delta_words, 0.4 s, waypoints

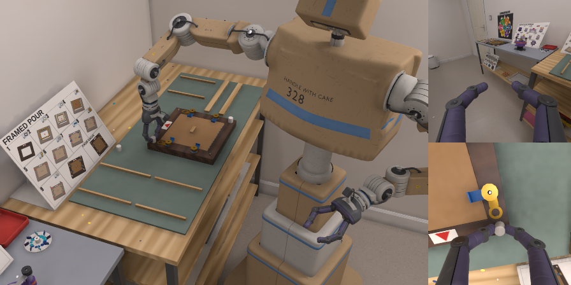R -237 1077 1434, 0 100 0, -58 0 -81, 12, tips 0 -15 145, 0 15 145. L 290 968 849, -84 27 -47, -49 0 87, 42, tips 0 30 146, 0 -29 147. Base. Camera 1937, 0 61 79, 100 -1 0

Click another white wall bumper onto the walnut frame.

R left 1 tipaway 0 close 12t500521490i500470484 L left 1 open 1t500500500i500499500 B500500500
